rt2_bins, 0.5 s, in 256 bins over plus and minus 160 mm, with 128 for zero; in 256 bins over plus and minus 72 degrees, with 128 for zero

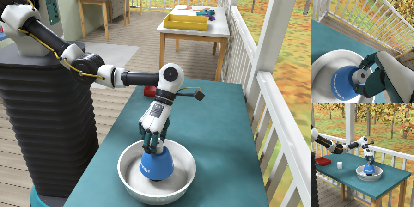R 539 -423 142, 0 0 -100, -45 -89 0, 42, tips 15 18 124, 23 76 126, 6 75 126, -10 40 66, -21 39 60. Base. Camera 564 -977 642, -5 85 -53, 100 8 2

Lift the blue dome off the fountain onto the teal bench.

0 128 128 128 128 128 129 180 128 135 127 128 119 127 128 121 127 128 128 128 128 128 128 128 128 128
